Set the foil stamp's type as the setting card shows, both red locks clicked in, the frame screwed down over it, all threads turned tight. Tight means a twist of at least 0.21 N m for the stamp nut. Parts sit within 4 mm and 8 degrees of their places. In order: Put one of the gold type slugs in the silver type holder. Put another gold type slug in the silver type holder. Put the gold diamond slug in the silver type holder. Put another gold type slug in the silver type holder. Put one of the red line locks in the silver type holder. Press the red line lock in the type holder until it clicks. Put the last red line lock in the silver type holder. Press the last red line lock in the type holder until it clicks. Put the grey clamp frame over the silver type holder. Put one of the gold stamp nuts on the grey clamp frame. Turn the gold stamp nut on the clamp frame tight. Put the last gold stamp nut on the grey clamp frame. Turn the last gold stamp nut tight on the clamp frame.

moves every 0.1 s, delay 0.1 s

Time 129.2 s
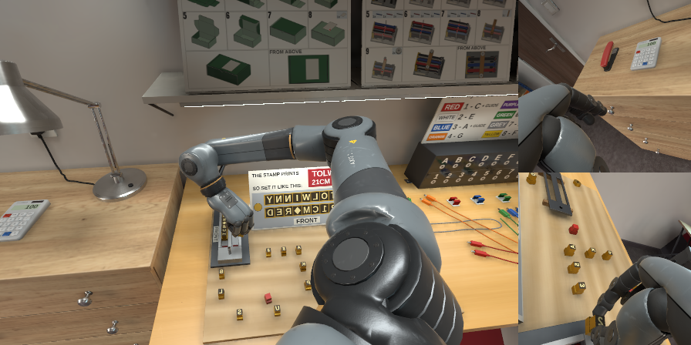C538 R480628354499600499584500445000t516536623i525558624m506544565r487541557e536556347 L361574269500600500577500436096t517513622i529394623m506393625r482393621e386575177 E449538

R481512500500484500500e474496502
R493519500501493500500e488505500
R500518500e494506500
R501510500
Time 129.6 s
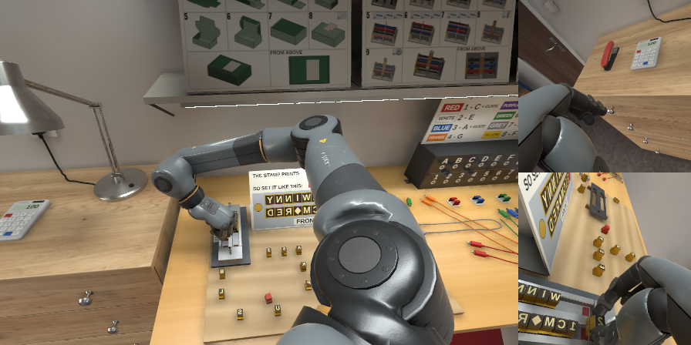C538 R471634354500600499595500469000t516536623i525558624m506545564r487542557e524556348 L362574269500600500577500436096t517513622i529394623m506393625r482393621e386576177 E449538

hold
hold
hold
hold
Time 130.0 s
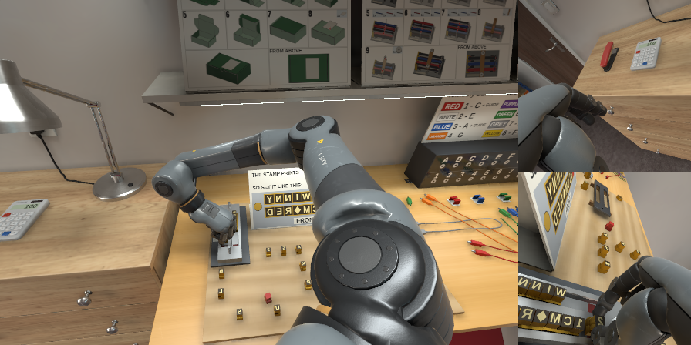C538 R471636354500600499595500469000t516536623i525558624m506545564r487542557e523556348 L361573269500600500577500436096t517513622i529394623m506393625r482393621e386575177 E449538

R500500502500503500500
R499501503500506500500
R499504502499505500500
R500506501
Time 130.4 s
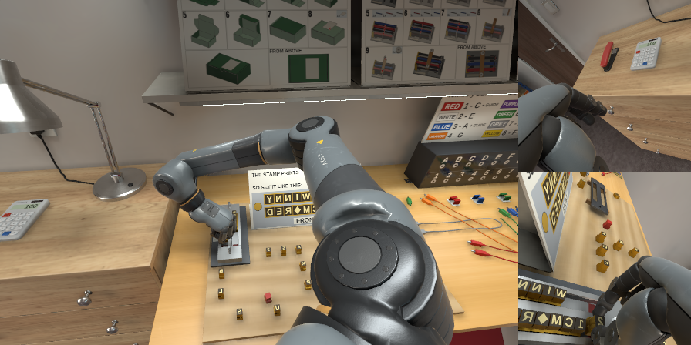C538 R470636355500600499594500465000t516536623i525558624m506545564r487542557e523556348 L361573269500600500577500436096t517513622i529394623m506393625r482393621e386575177 E449538

R500507500
R500506500
R500504501
hold
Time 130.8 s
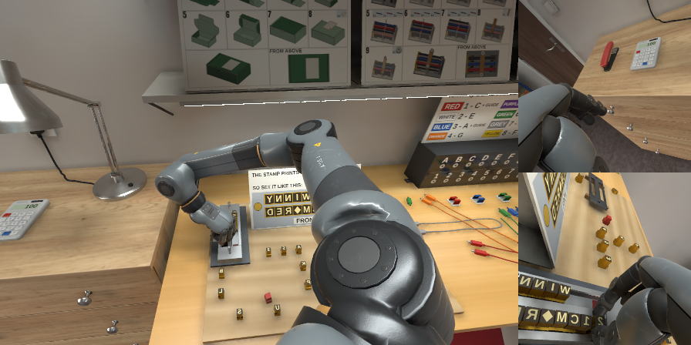C538 R470639355500600498593500463000t516536623i525558624m506545564r487542557e522558348 L361573269500600500577500436096t517513622i529394623m506393625r482393621e386575177 E449538

R500500501t504511497r500501500
hold
hold
hold
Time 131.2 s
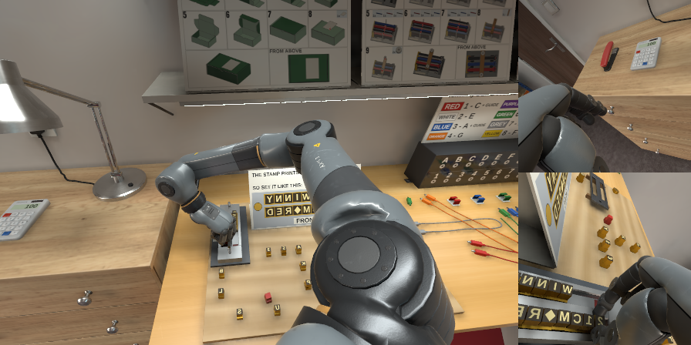C538 R470639356500600498593500463000t516536623i525558624m506545564r486543557e522558348 L361573269500600500577500436096t517513622i529394623m506393625r482393621e386575177 E449538

Rt502505498i500494498
Rt499500500i500499500
Rt500499500i500501500
Rt500499500i500502500
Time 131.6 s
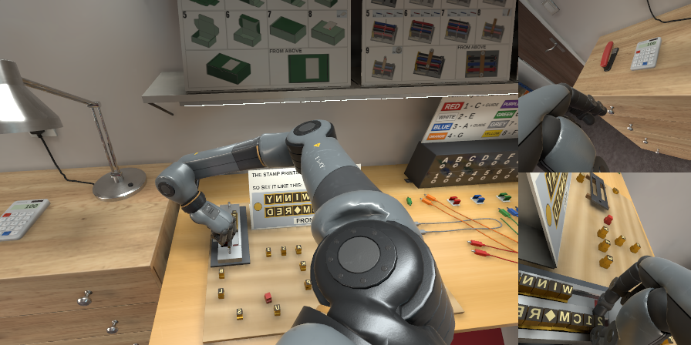C538 R470639356500600499593500463001t516534623i525559625m506545564r486543557e522558348 L361573269500600500577500436096t517513622i529394623m506393625r482393621e386575177 E449538

Rt500498500i500502500
Ri500502500
hold
Rt501498500
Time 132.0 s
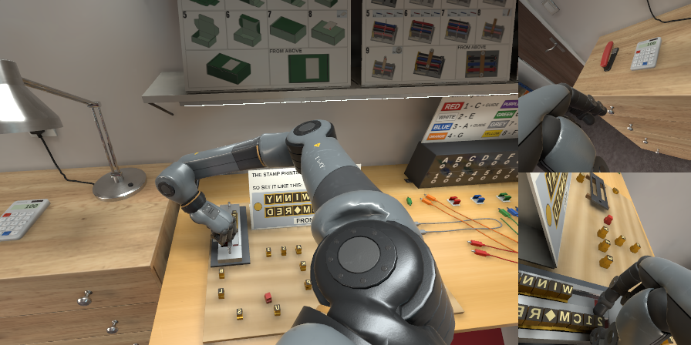C538 R470639356500600499593500463004t515533623i525562625m506545564r486543557e522558348 L361573269500600500577500436096t517513622i529394623m506393625r482393621e386575177 E449538

R500494500
R500483500
R500479497500495500500t500499500m500499504r500498504
R501484490500487500500t500499500m500499507r500497506
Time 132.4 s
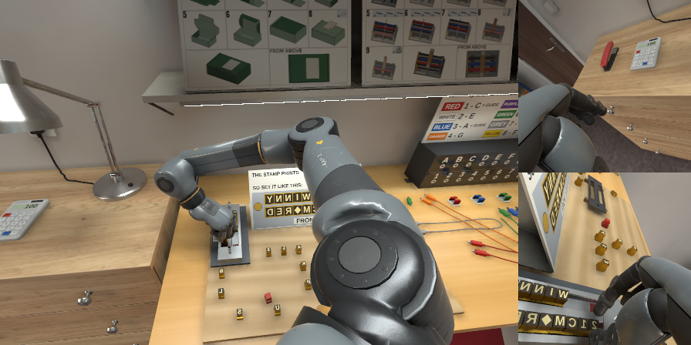C538 R470634356499600499593500464006t516531623i525562625m506545564r486543557e523556348 L361573269500600500577500436096t517513622i529394623m506393625r482393621e386575177 E449538

R503490482500478500500m500499507r500498507
R504494474500470500500m500500506r500499506
R504496470500466500500m500500504
R505498469500465500500m500500503
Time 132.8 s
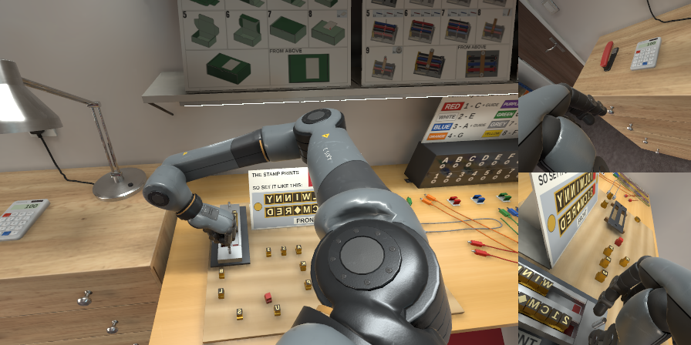C538 R471630347499600499600501501006t516531623i525562625m506543572r487540565e525552348 L361573269500600500577500436096t517513622i529394623m506393625r482393621e386575177 E449538

R505499469500465500500r500500501
R505500469500466500500r500500501
R505502469500466500500
R504503470500465500500
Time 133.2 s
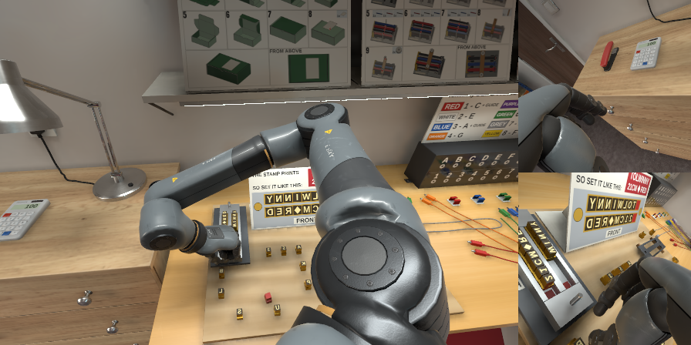C538 R473630333500600499585501552006t516531623i525562625m506543574r487540566e526550348 L361573269500600500577500436096t517513622i529394623m506393625r482393621e386575177 E449538

R504505470500465500500
R504509471500466500500
R504513477500470499500
R502514487500476500500
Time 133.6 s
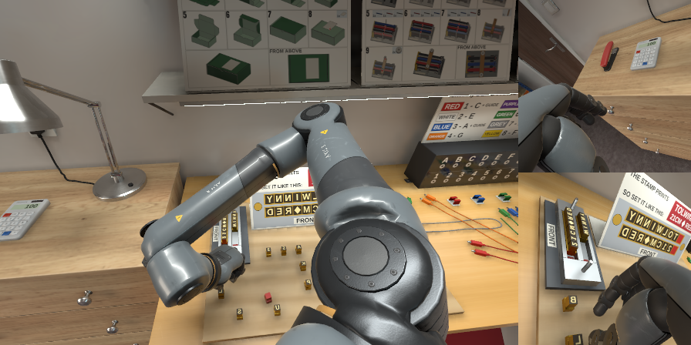C538 R475633320500600499548501588006t516531623i525562625m506543574r487540567e525550348 L361573269500600500577500436096t517513622i529394623m506393625r482393621e386575177 E449538

R501511494500485500500
hold
R500501500499499500500
R500500500
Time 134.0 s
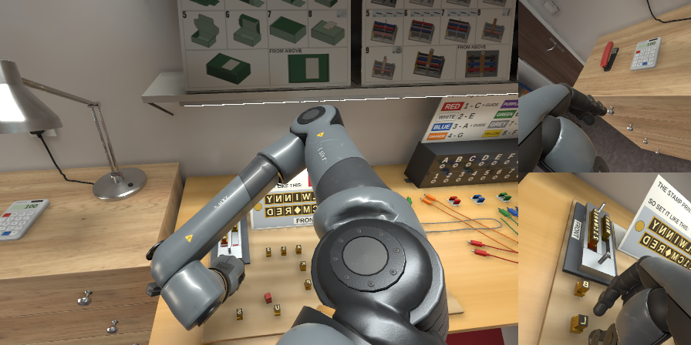C538 R475637318501600499530501595006t516531623i525562625m506543574r487540567e524551348 L361573269500600500577500436096t517513622i529394623m506393625r482393621e386575177 E449538

hold
R498502501t500497500i500502500
R494505504
R493509505i500502500
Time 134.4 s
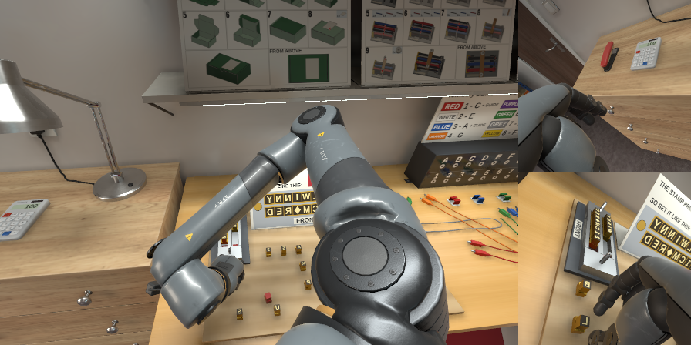C538 R475638318501600498530502595007t516529623i525563625m506543574r487540567e524551348 L361573269500600500577500436096t517513622i529394623m506393625r482393621e386575177 E449538

R495511503
R498510501
R499508500
R500505500
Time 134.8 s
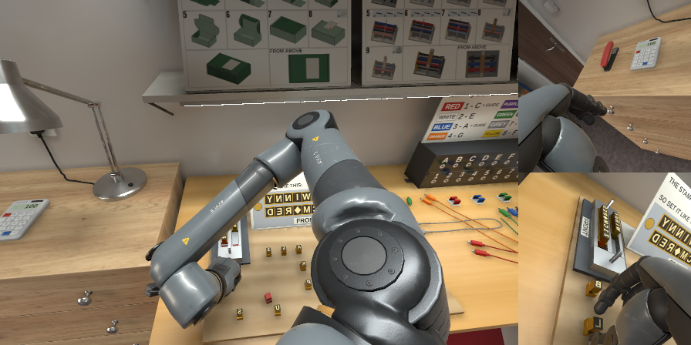C538 R473642319501600498530502595010t516528623i525564625m506543574r487540567e523553348 L361573269500600500577500436096t517513622i529394623m506393625r482393621e386575177 E449538

hold
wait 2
Rt501505500i500496500
hold
Ri500495500
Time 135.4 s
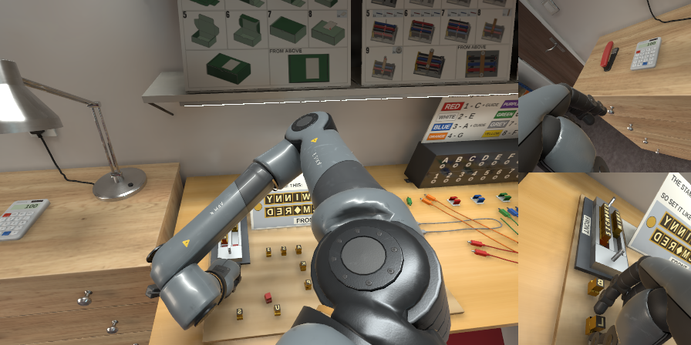C538 R473643319501600498530502595009t516528623i525564625m506543574r487540567e522554348 L361573269500600500577500436096t517513622i529394623m506393625r482393621e386575177 E449538

Rt500503500i500495500
Rt500503500i500495500
Rt500503500i500499500
R500492500i500496498
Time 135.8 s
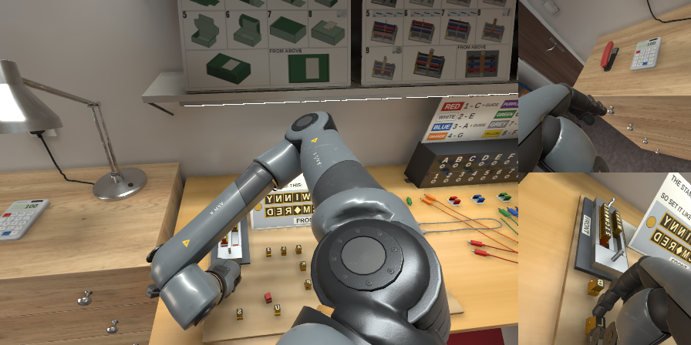C538 R473643319501600498530502595002t517533623i525559625m506543574r487540567e522554348 L361573269500600500577500436096t517513622i529394623m506393625r482393621e386575177 E449538

R500478500t501508497i499491496m500500498r500500497
R500471502501505500500t502511496i499487495m500500497
R501474506501515500500t502512496r500500497e501487500
R502479516500526500500i499488496m500500497r500500497
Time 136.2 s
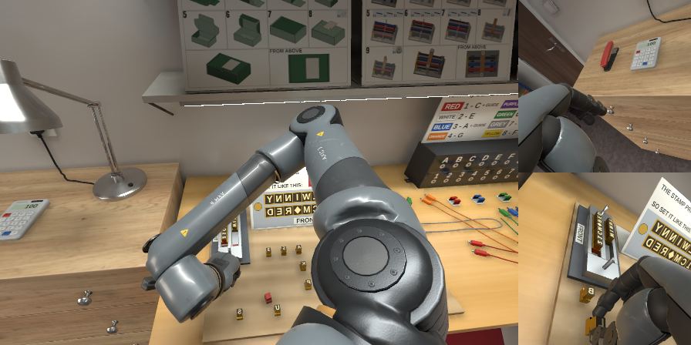C538 R473635320500600499533501594000t516534623i524557624m506543573r487540564e524550348 L361573269500600500577500436096t517513622i529394623m506393625r482393621e386575177 E449538

R502483530499535500500m500500497r500500497
R504488538499539500500m500500497r500500497
R504493541500540500500m500500497r500500497
R505497542500540500500
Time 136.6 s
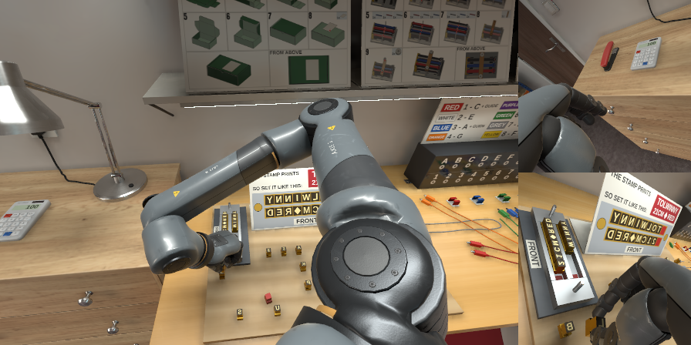C538 R474628331499600498573502568000t516534623i524557625m506543569r487540561e528547348 L361574269500600500577500436096t517513622i529394623m506393625r482393621e386576177 E449538

R505500542500540500500m500500497r500501497
R504501542500540500500
R504503542500540500500
R504505537501535500500m500501498r500501499
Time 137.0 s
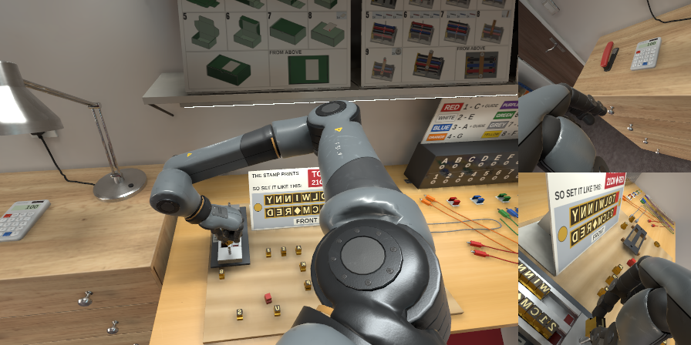C538 R476628350499600498599501512000t516534623i524557625m506544566r487541558e531549348 L361574269500600500577500436096t517513622i529394623m506393625r482393621e386576177 E449538

R503507527501527500500
R502512515501517501500
R501519505500507501500
R500517501500501500500
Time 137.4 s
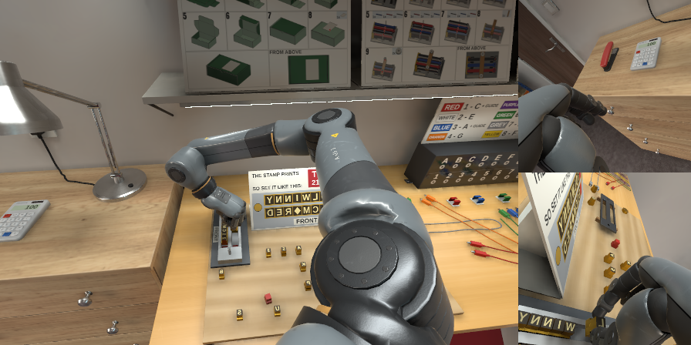C538 R477632362499600499595501470000t516534623i524557625m506545564r487542557e530552348 L361574269500600500577500436096t517513622i529394623m506393625r482393621e386576177 E449538

R500509500
hold
hold
hold
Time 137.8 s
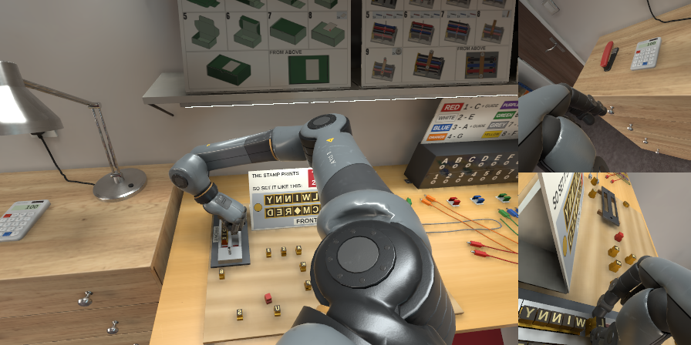C538 R478636362499600499595501469000t516534623i524557625m506545564r487542557e529555348 L361574269500600500577500436096t517513622i529394623m506393625r482393621e386576177 E449538

hold
hold
R499499499
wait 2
Rt504512496r500501500
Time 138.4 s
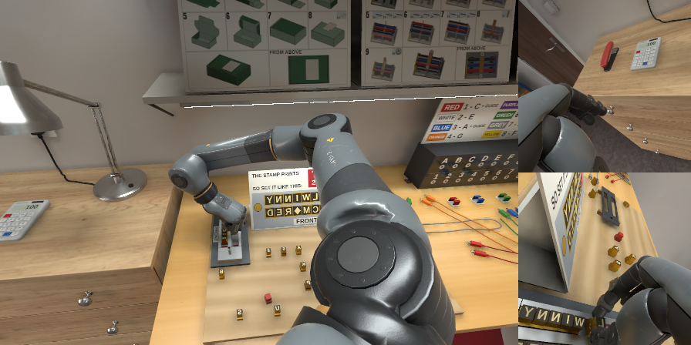C538 R477636362499600499595501469000t516534623i524557625m506545564r487542557e529555348 L361574269500600500577500436096t517513622i529394623m506393625r482393621e386576177 E449538

hold
R500500500500501500500
R501500502500503500500
R502500503500504500500
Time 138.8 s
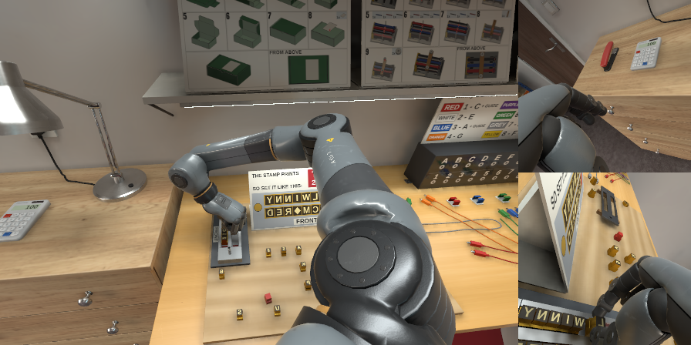C538 R477636362499600499595501468000t517534623i524557625m506545564r486543557e528555348 L361574269500600500577500436096t517513622i529394623m506393625r482393621e386576177 E449538

R502500502500503500500
R501501500
R500504500
R500506500
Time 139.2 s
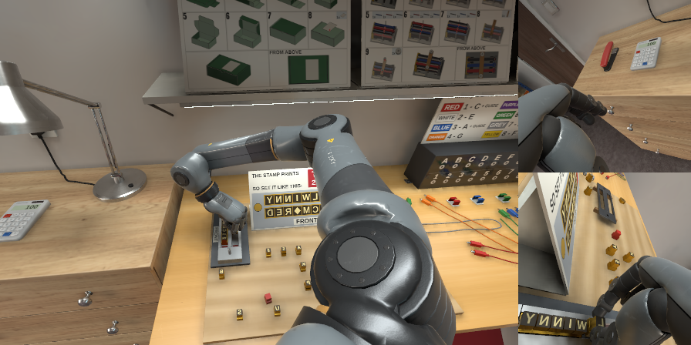C538 R478637363499600499594501465000t517534623i524557625m506545564r486543557e529555348 L361574269500600500577500436096t517513622i529394623m506393625r482393621e386576177 E449538

R500507500
R500506500
R500504501
hold
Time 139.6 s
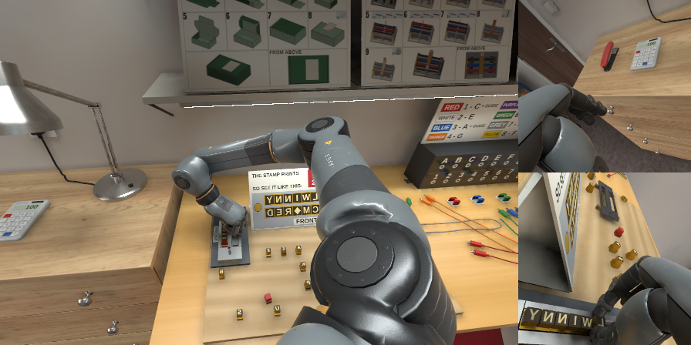C538 R478639363499600499594501465000t517534623i524557625m506545564r486543557e528556348 L361574269500600500577500436096t517513622i529394623m506393625r482393621e386576177 E449538

R499500501
hold
hold
R500500500
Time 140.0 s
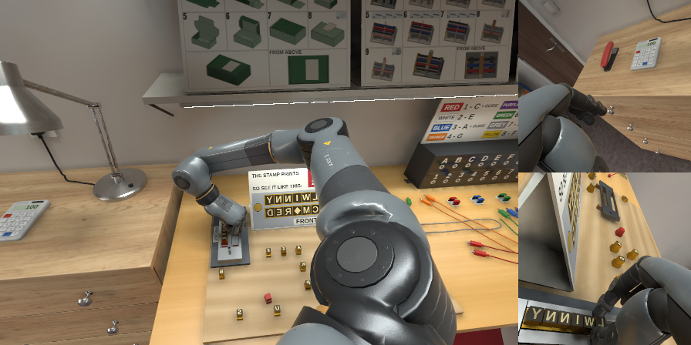C538 R478640364499600499594501465000t517534623i524557625m506545564r486543557e528557348 L361574269500600500577500436096t517513622i529394623m506393625r482393621e386576177 E449538

Rt502508498i499491497
Rt501503499i500497499
Rt500499500i500501500
Rt500499500i500501500
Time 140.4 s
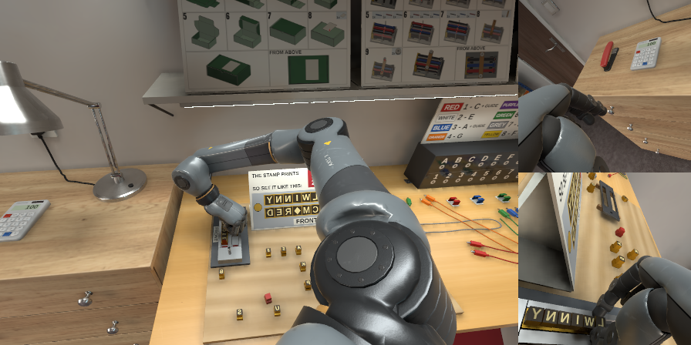C538 R478640364499600499594501465001t516534623i524558625m506545564r486543557e528557348 L361574269500600500577500436096t517513622i529394623m506393625r482393621e386576177 E449538

Rt500498500i500502500
Rt500498500i500502500
hold
hold
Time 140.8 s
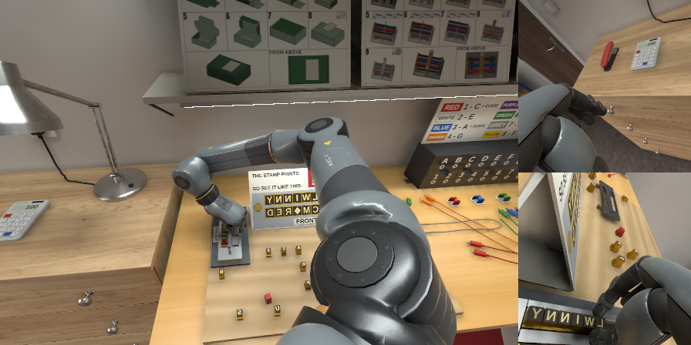C538 R478640364499600499594501465004t516532623i525560625m506545564r486543557e528557348 L361574269500600500577500436096t517513622i529394623m506393625r482393621e386576177 E449538

R500498500t501498500
R500488500
R501479500500502500500
R510482498499511500500t500501500i500502500m500499504r500498504
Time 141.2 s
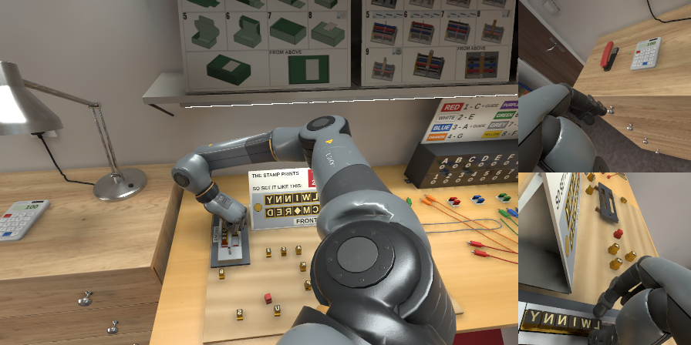C538 R478636363499600499594501465006t517530623i525561625m506545564r486543557e528556348 L361574269500600500577500436096t517513622i529394623m506393625r482393621e386576177 E449538

R520489497499521500500m500499507r500498506
R530494497498530501500t500500501m500499507r500498507e530490496
R537497496497537501500m500500506r500499506e538487492
R541498495497541501500m500500504
